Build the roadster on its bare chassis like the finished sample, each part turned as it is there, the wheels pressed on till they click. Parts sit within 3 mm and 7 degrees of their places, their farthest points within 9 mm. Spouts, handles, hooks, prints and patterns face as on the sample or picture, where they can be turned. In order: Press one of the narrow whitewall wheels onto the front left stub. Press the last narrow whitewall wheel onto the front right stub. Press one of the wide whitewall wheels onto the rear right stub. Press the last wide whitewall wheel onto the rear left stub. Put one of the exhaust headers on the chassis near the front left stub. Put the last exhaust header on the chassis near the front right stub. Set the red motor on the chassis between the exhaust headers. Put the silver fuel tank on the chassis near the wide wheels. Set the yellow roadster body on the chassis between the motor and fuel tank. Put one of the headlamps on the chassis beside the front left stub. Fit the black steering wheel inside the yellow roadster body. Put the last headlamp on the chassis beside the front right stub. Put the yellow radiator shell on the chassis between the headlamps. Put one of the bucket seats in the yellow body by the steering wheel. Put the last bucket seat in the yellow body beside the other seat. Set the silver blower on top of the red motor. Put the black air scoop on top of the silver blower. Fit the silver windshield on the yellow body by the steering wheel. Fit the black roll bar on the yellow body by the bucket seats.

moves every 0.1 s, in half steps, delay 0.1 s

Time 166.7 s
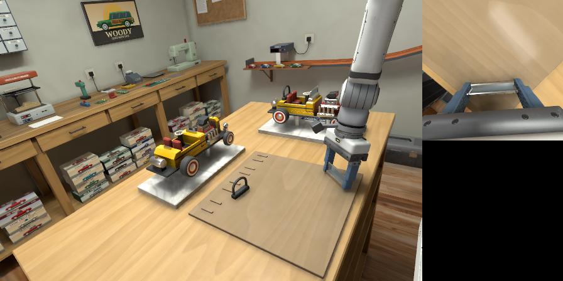C526 R567613386483599496485501599076e581466360

R479462508500498500500
R452440520502492499500
R425430533500486500500
R405428543500480500500
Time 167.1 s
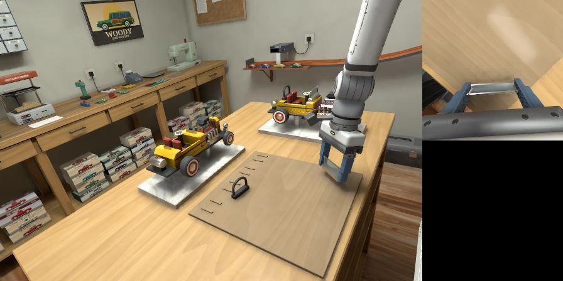C526 R563606388484599497483501598076e580463354

R394432547500476500500
R388438549500472500500
R387444550500472500500
R387450552500474500500
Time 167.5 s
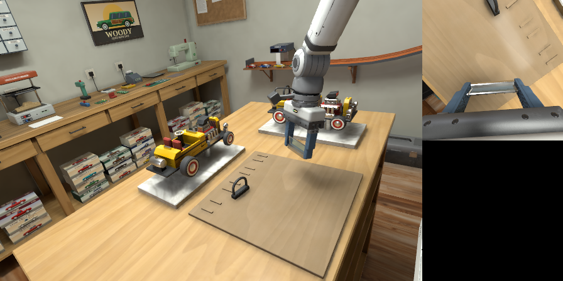C526 R542592398486599494466501594076e572461348

R387452550501476502500
R385456551501476502500
R383458552501474502500
R381462553499474503500
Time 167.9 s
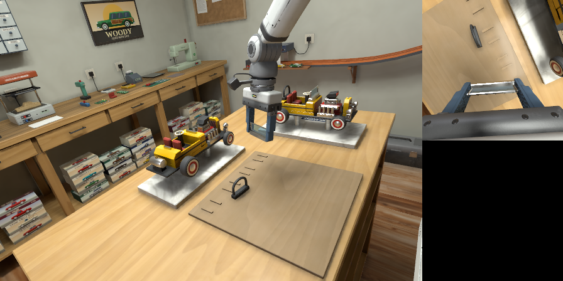C526 R518582409488599492450501586076e562465351

R381466553499474503500
R381472553499472503500
R379478554501472502500
R383490552501474502500
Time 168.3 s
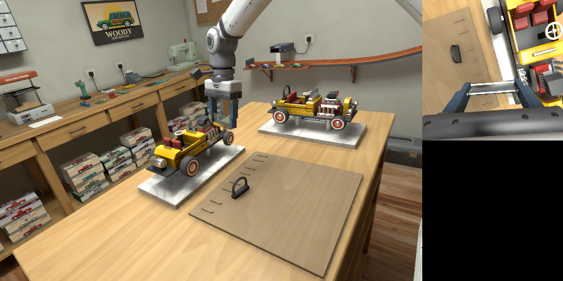C526 R493575420489599488434502575076e549476359

R392502548499478503500
R423518534499486503500
R458528519
R484518508
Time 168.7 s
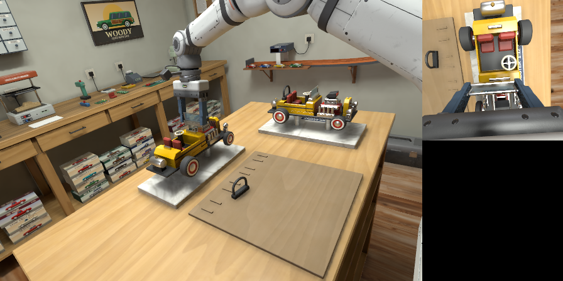C526 R472575430491599485423502564076e536496368

hold
hold
hold
hold
R502506499
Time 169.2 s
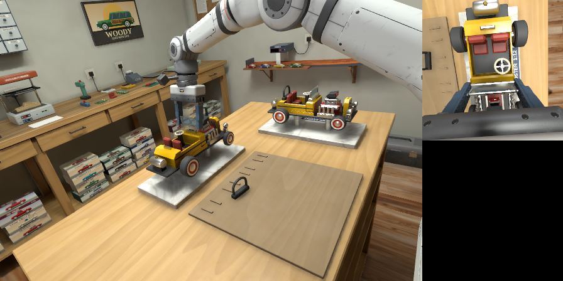C526 R470578431490599486423501564076e534500369

R502514499
R501518502
R501518502
R500518500
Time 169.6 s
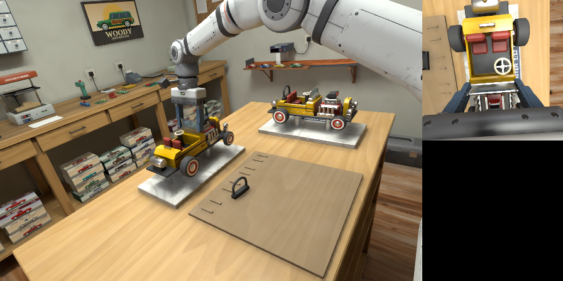C526 R470580431490598486423501563076e534500369

R500520500502500499500
R500514500
hold
hold
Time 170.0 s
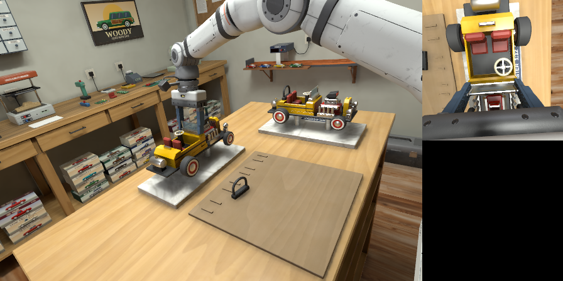C526 R470582431490599486423501563076e534501370

R501504502
R501500502500500500510
R501500502500500500508
hold
R500498500
hold
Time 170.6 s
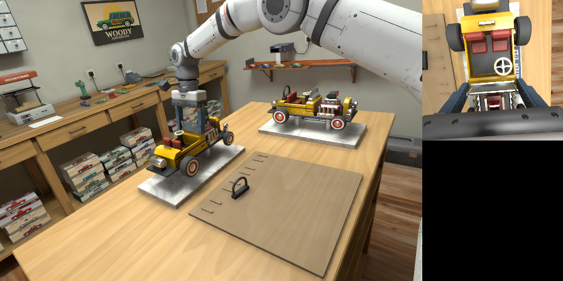C526 R470582431490599486423501563084e534501370

hold
hold
R502482499
R502460499
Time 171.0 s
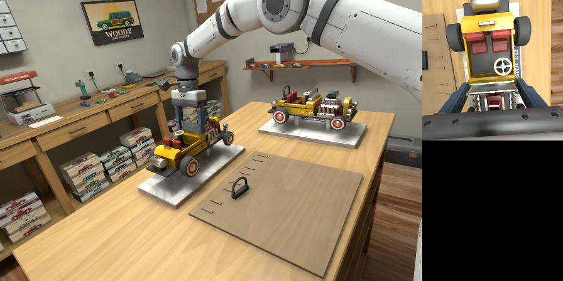C526 R470582431490599486423501563084e534501370

R500440500
R501430497
R505424488
R518426473502502499460
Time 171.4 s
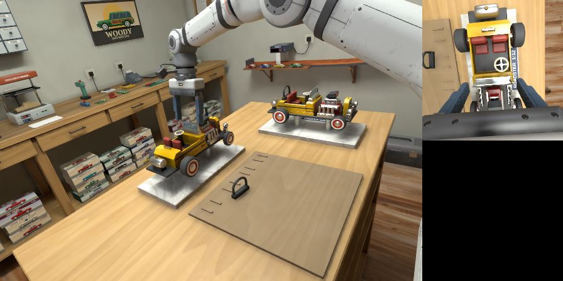C526 R470571431490599486423501563084e535498368

R538452447504504496460
R556484420505508493460
R567520406507510492460
R570542404507510492460
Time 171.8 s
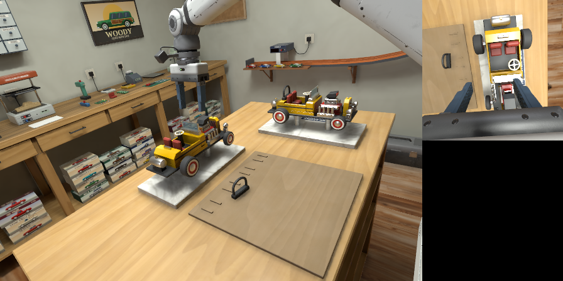C526 R477561421492599489425501566067e541481358

R567562406507508492463
R564572409507508492500
R561582416507508492500
R557588422505508493500
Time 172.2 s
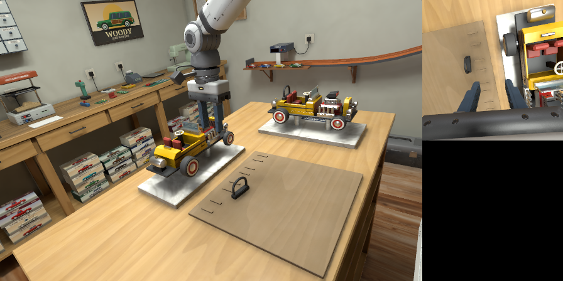C526 R491573401497600496429501571043e549468345

R548594435504506494500
R537594450503504496500
R521578471501502497500
R508554489
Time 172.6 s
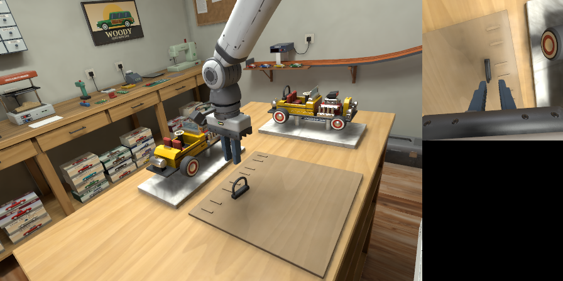C526 R501592387500600499432501574021e548466342

R502528499
R502510499
hold
hold
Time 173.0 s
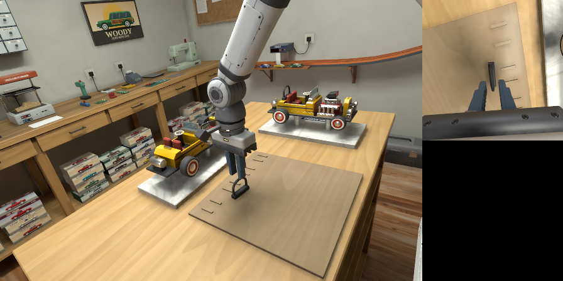C526 R502599386501600499433501574021e545469345

R500514500
R503530501
R504532500
R502524499
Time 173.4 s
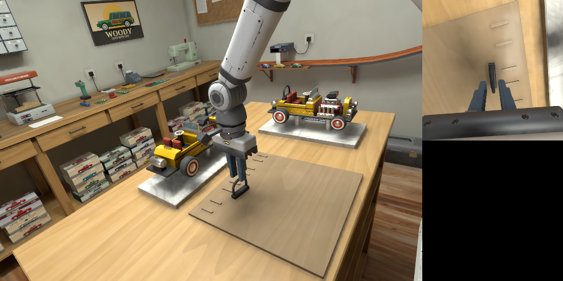C526 R502602386501600499433501574021e544471346

R502512499
R500504500
hold
R500498500500500500479
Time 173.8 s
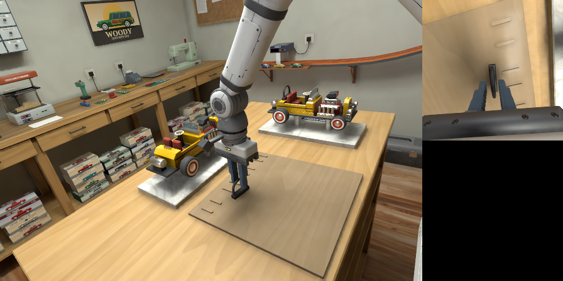C526 R502605386501600499433501574021e543472347

hold
R500500500
hold
hold
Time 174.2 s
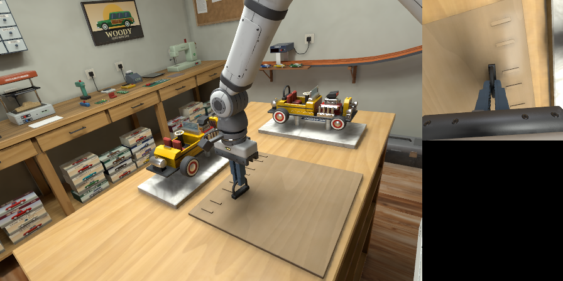C526 R502605386501600499433501574006e543472347

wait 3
R498484501
R496462502500502500500
R487430506500508500500
R474410511500516500500
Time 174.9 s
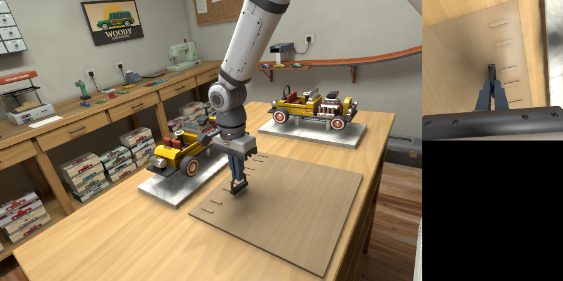C526 R502600386501600499433501575006e544471346

R454398521500534500500
R441400530500552500500
R427410537500566500500
R416420542500574500500
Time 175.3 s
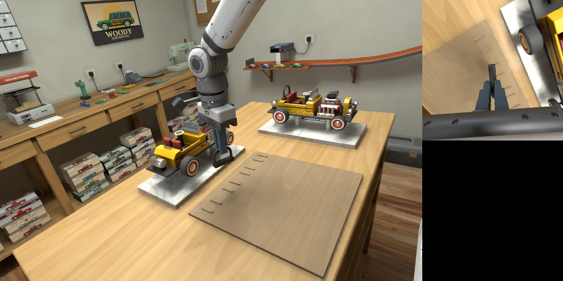C526 R492580391501600500457501590006e547466341

R407434547500580500500
R402446549500584500500
R402462549500586500500
R405478548500584500500
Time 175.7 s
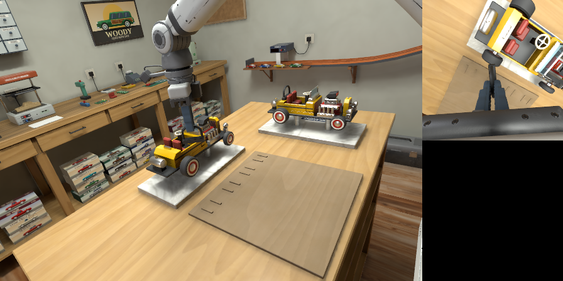C526 R472566401501600500514500599006e540472345

R411502545501576502500
R420522538501564502500
R447534524501540502500
R475534513
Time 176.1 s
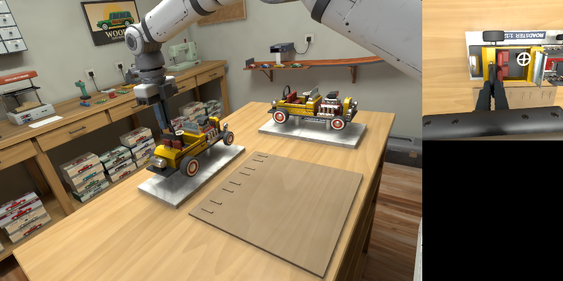C526 R455568410501600499561500580006e527489352

R494520505501504502500
hold
hold
hold
hold
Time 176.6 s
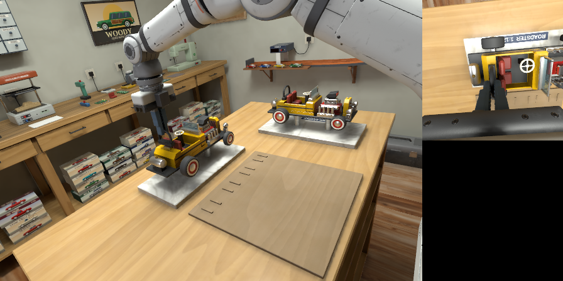C526 R453571411501600500563500577006e524494354

hold
R502506499
R502514499498500501500
R500516500
R500516500
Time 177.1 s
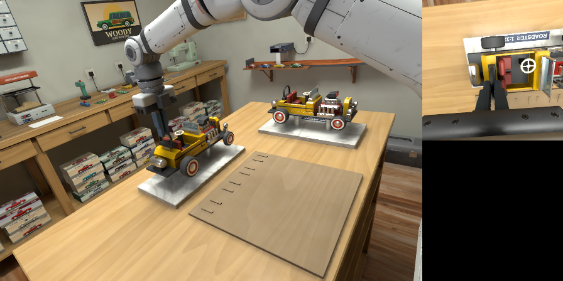C526 R453573411500600499564501577006e524494354

R500516500
R500518500
hold
R500510500
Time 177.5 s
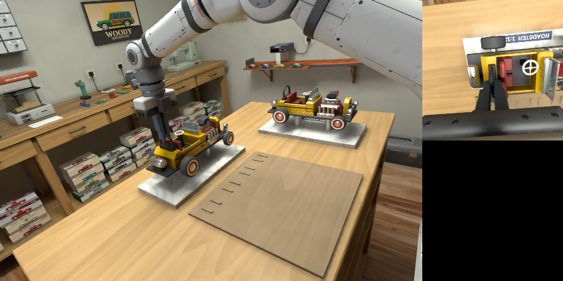C526 R453575411500600499563501577006e524495355

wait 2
R500504500
R500500500500500500510
R500500500500500500509
hold
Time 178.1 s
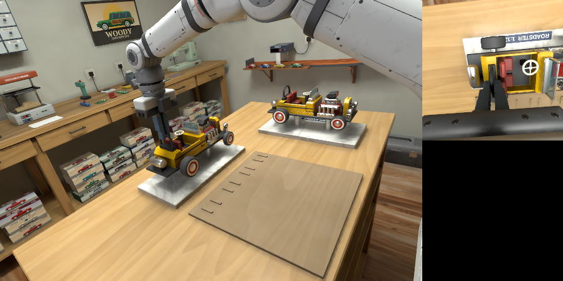C526 R453575411500600499563501577011e524495355

hold
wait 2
R502480499
R502460499
R503436501
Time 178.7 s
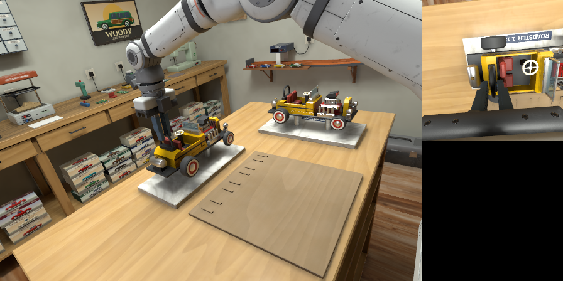C526 R453574411500600499563501577015e524494355

R512426505
R538422517500498500500
R568426528500498500540
R590444537501498497540
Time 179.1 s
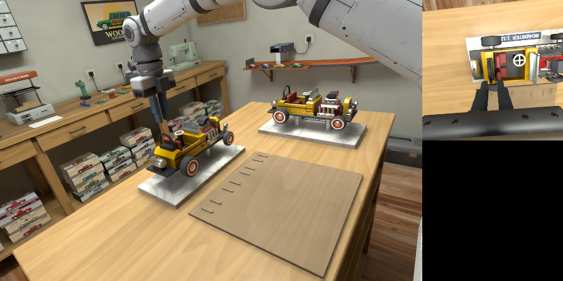C526 R456560412500600499563501578015e528489354

R597468541501498497540
R577488533502498499540
R551496521500500500540
R524500508500500500540
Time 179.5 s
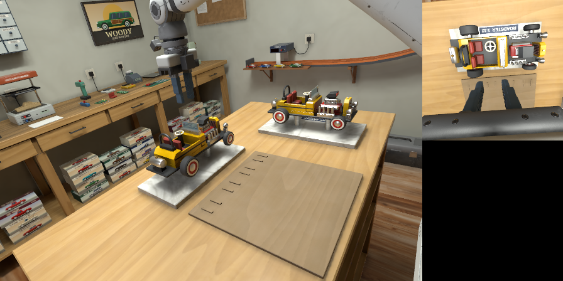C526 R475552420501600500562500578036e539480354

R508500503499500498540
R500500500499500498540
R500500500500500500540
R500500500500500500540
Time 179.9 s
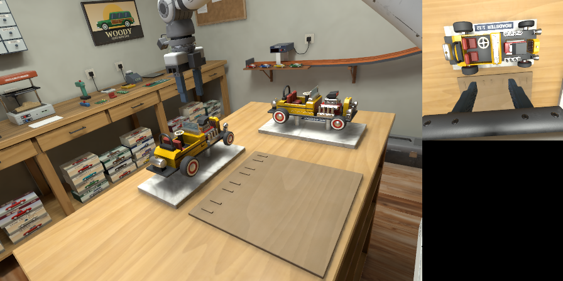C526 R478552421501600499562500578055e540479354

R500498500500500500540
R499500498500500500539
hold
hold
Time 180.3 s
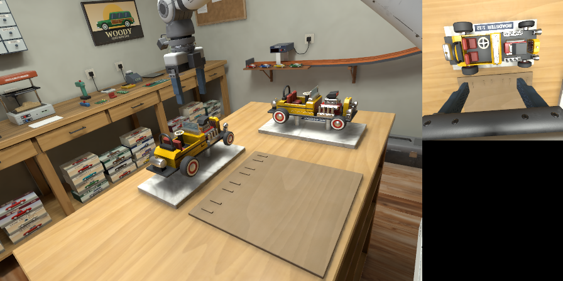C526 R478552421501600499562500578094e540479354

hold
hold
hold
hold
